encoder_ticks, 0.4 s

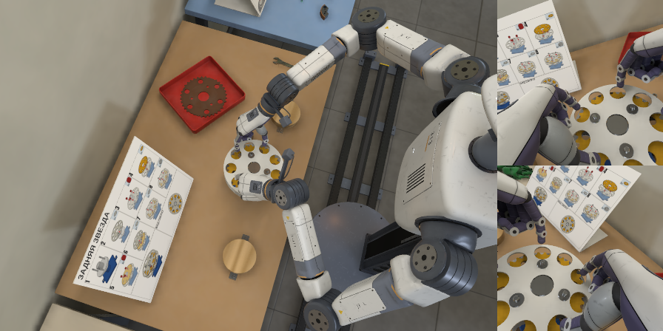R joints 58 41 -78 98 63 -44 34, 546 -62 142, -17 28 -95, 87 49 -1, 49, tips 15 3 125, 15 91 126, 6 43 74, -10 40 66, -21 39 59. L joints 25 26 -46 117 13 -80 70, 507 53 154, 5 -34 -94, -99 -17 1, 49, tips 15 -3 124, 15 -91 125, 6 -44 74, -10 -40 66, -22 -39 60. Torso joints 821. Base. Camera 449 434 1321, 7 -34 -94, -96 -29 4
2711,2514,1160,3165,2761,1550,2437,49,15,3,125,15,91,126,6,43,74,-10,40,66,-21,39,59,2334,2341,1529,3377,2194,1133,2842,49,15,-3,124,15,-91,125,6,-44,74,-10,-40,66,-22,-39,60,821,0,0,2048

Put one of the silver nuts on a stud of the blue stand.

2714,2580,1156,3310,2514,1379,2648,49,15,3,125,15,92,125,6,44,74,-10,40,66,-21,39,59,2370,2476,1550,3442,2366,1183,2662,49,15,-3,124,15,-91,125,6,-44,74,-10,-40,66,-22,-39,60,822,0,0,2048
